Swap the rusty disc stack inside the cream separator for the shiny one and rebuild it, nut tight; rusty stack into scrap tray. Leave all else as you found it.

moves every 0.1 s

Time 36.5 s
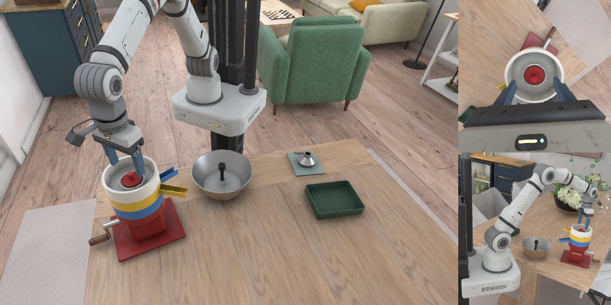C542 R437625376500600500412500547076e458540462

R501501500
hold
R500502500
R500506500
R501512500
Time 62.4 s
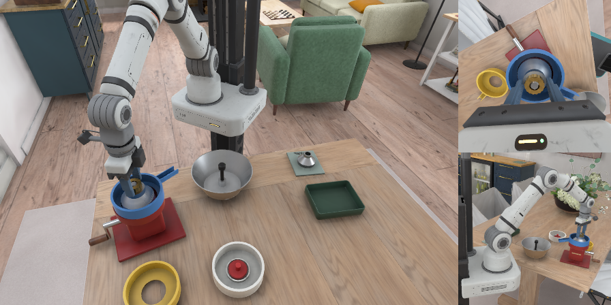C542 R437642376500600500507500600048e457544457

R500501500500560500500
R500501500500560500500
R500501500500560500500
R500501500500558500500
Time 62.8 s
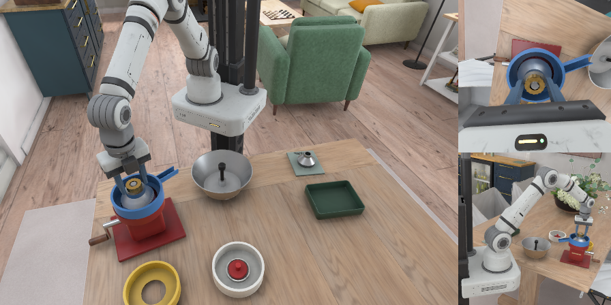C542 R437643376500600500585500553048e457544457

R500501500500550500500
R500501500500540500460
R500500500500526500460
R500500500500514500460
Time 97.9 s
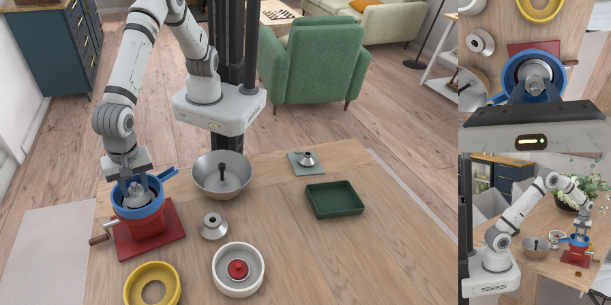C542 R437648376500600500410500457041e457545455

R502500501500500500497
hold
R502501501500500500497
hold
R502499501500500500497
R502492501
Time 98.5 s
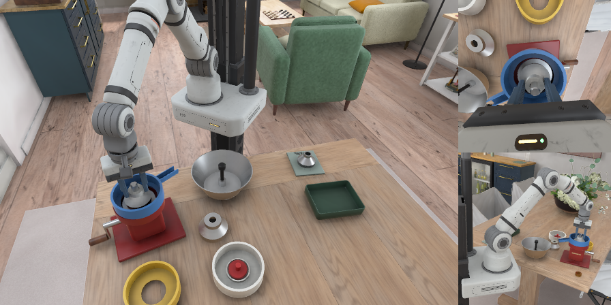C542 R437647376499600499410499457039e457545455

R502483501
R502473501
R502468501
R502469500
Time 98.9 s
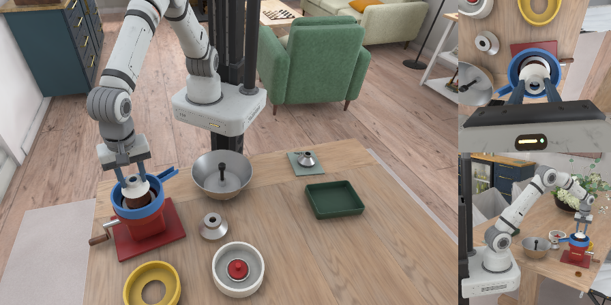C542 R438637376499600499410499457040e458542459

R501476500
R500487500
hold
hold
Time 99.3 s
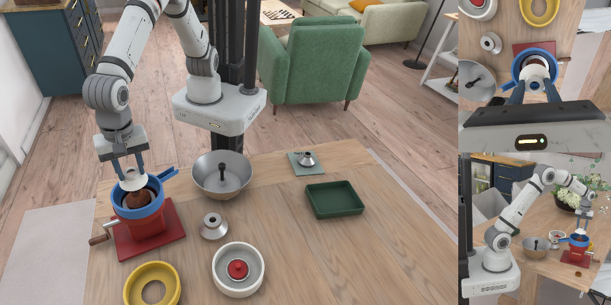C542 R438631376499600499410499457039e458540461

hold
R500497509501500499500
R501492521
R502491538
R504496550
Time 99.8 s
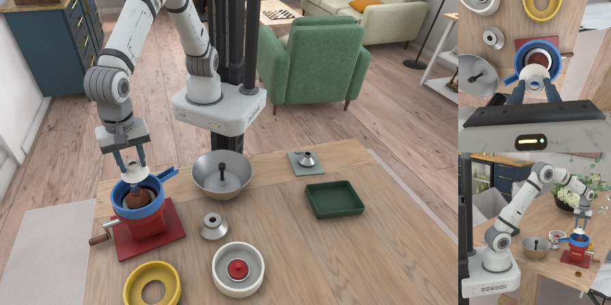C542 R438629381500600500410500457039e459536467

R504505557
R503514556
R503528550
R503539542
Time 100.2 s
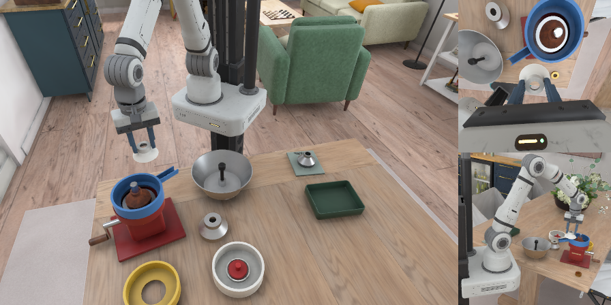C542 R439632403500600500410500457039e461528481

R502548533
R501553526
R501556521
R501557518500499500500
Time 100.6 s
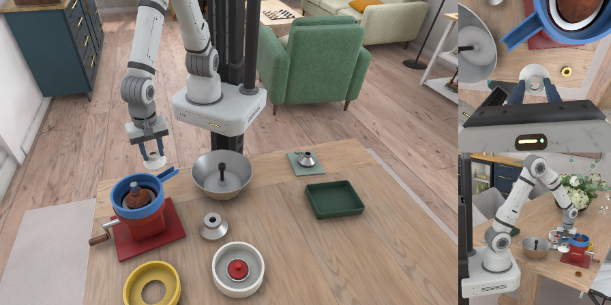C542 R440654416500600500410500457039e459530478

R501558516
R501557515
R501552512
R501544509
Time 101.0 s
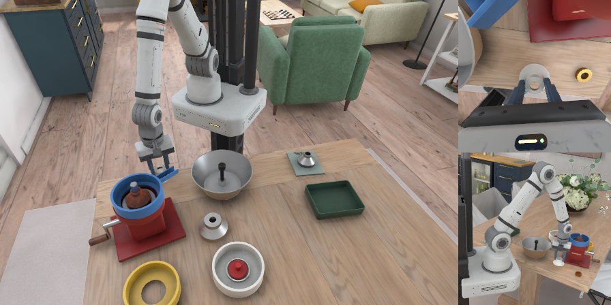C542 R441677422500600500410501456039e455538466

R500531505
R500520502
R500509500
hold
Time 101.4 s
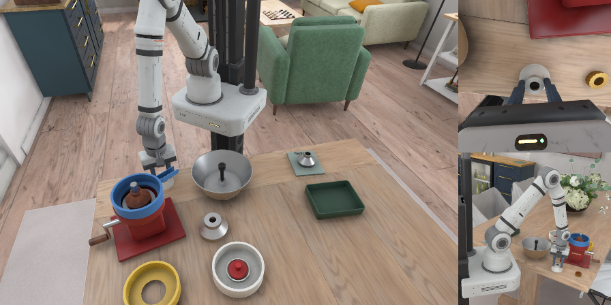C542 R441685424500600500410500456040e452543459

hold
R500502500500500500510
R500502500500500500507
hold
hold
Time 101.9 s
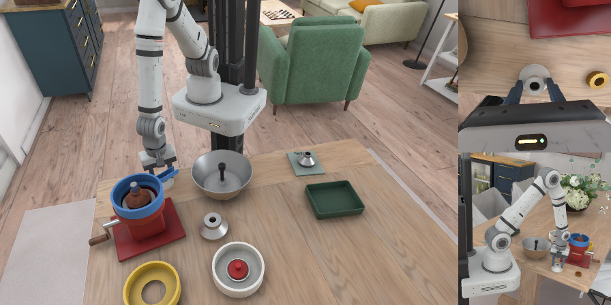C542 R441686424500600500410500456050e452543459

R500495500
R500484500
R500471495500500500492
R499458488
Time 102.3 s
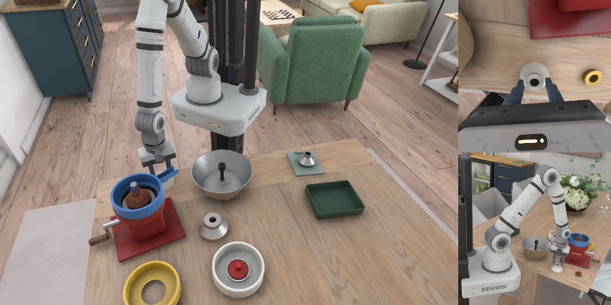C542 R441680423500600500410500456042e454539463

R498452480
R498451475
R498452471
R497453468
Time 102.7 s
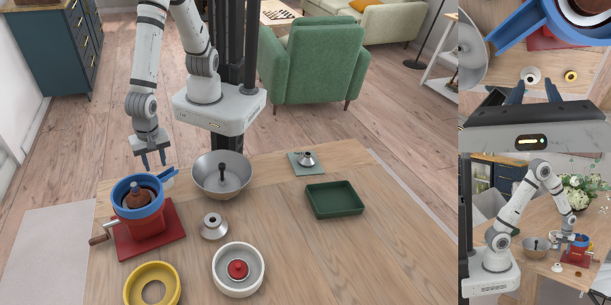C542 R440662415500600500410500456042e458533473

R497454466
R497456465
R497459462
R497463459
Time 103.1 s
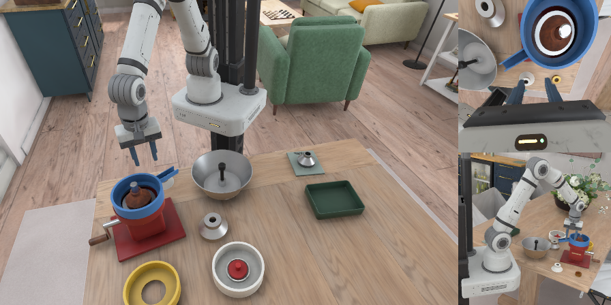C542 R439643402500600500410500456042e459532474

R496472454500501500500
R496483450
R496497454
R497507464
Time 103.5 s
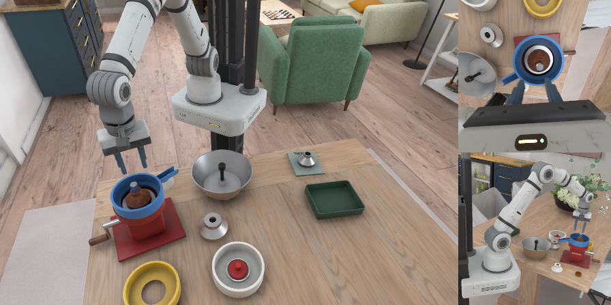C542 R437633381500600501410500457042e458538464

R498510479
R499507491
hold
hold
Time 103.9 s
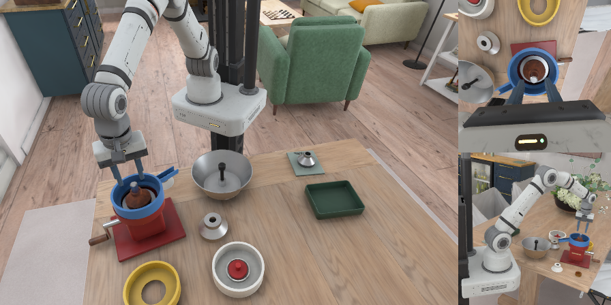C542 R436636375500600500410500457042e457542459

R502507501
R504515502
R504524502
R502528501
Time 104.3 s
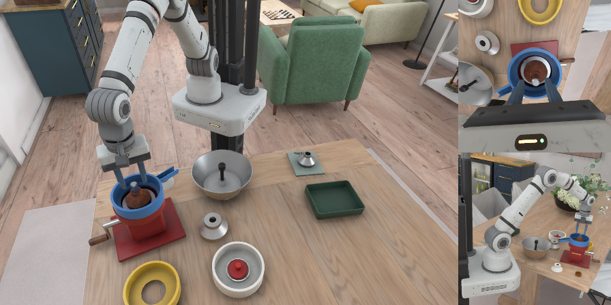C542 R438640376500600500410500457042e457543458

R500525500
R500517500500500500460
R500509501500500500460
R500505500499500500460
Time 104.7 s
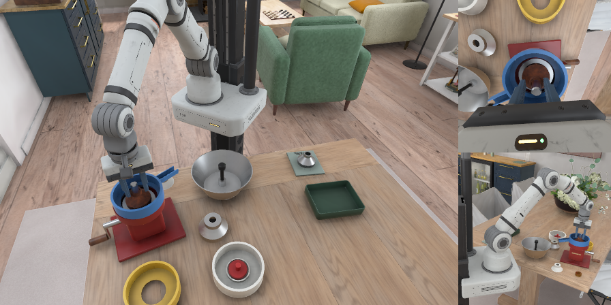C542 R437648376500600500410500457033e457545455

hold
R502503501
hold
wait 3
R502492501
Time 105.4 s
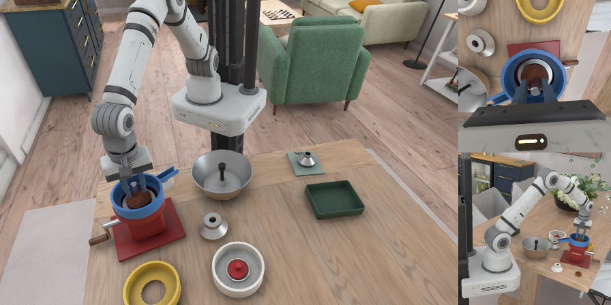C542 R437648376500600499410500457029e457545455

R502480501
R502466501
R502460501
R502456501
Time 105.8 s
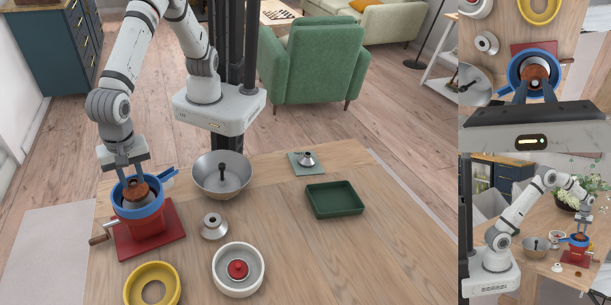C542 R437637376500600499410500457029e458542459

R504455501
R513453503
R523455505
R537465507
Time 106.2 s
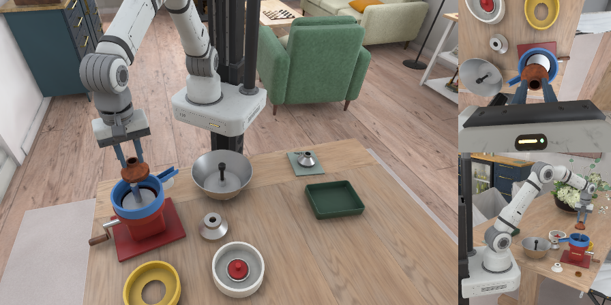C542 R442619377500600499410500457029e461537465

R548480509
R555495510
R557503510
R556510511
